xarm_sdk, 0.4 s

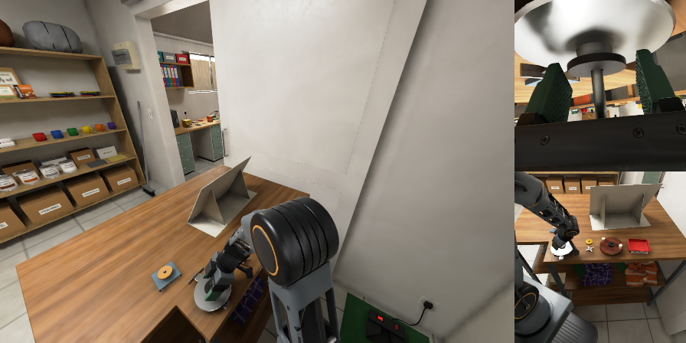R 413 120 901, 5 56 -83, -99 10 1, 64. Base. Camera 46 127 1511, 80 -39 -46, -44 -90 1
arm.set_servo_cartesian([413.1, 120.0, 901.3, 179.6, 34.2, -96.1])
arm.set_gripper_position(581)
base.move(0.0, 0.0, 0.0)

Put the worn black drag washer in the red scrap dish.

arm.set_servo_cartesian([413.6, 120.4, 897.9, 179.7, 34.2, -96.0])
arm.set_gripper_position(391)
